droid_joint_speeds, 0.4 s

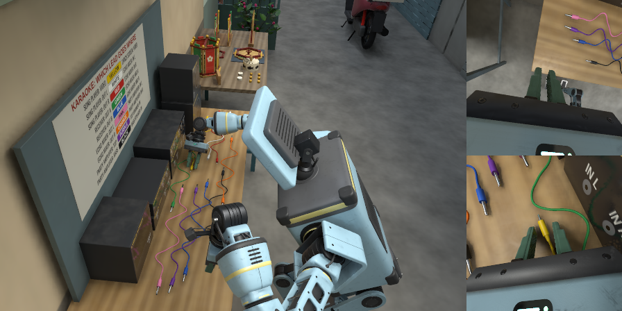R joints 112 57 -90 55 129 -76 -90, 607 -431 796, 13 60 -79, 98 -19 1, 30. L joints 145 70 -74 124 107 -109 58, 405 326 1058, 23 0 -97, 1 -100 0, 12. Torso joints 320. Base. Camera 312 960 1934, 5 -80 -60, -99 -10 4

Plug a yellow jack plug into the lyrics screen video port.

[-0.01, 0.01, 0.00, 0.01, 0.00, 0.02, -0.01, 1.00, 0.00, 0.00, 0.00, 0.00, 0.00, 0.00, 0.00, 0.90, 0.000, 0.000, 0.000, 0.000]
